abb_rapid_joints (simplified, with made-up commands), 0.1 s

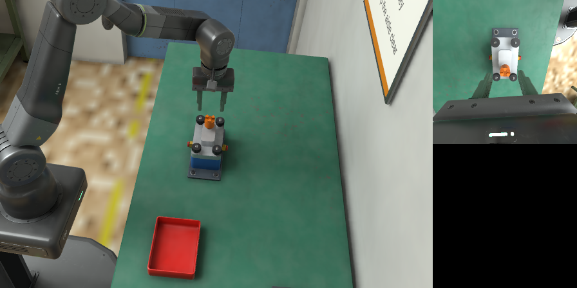R joints -42 37 77 -2 68 123, 499 295 208, 0 -4 -100, -99 -16 0, 52. Torso joints 513. Base. Camera 591 -696 1175, -4 66 -75, 99 14 6
MoveAbsJ [-41.7,36.5,76.8,-1.8,68.0,123.4], v10, fine, tool0;
g_MoveTo 52.0;
Set_torso [512.6];
Set_base [0.0,0.0,0.0];

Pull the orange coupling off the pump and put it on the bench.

MoveAbsJ [-42.4,37.7,76.6,-0.3,65.9,124.1], v150, fine, tool0;
Set_base [0.0,0.1,0.0];
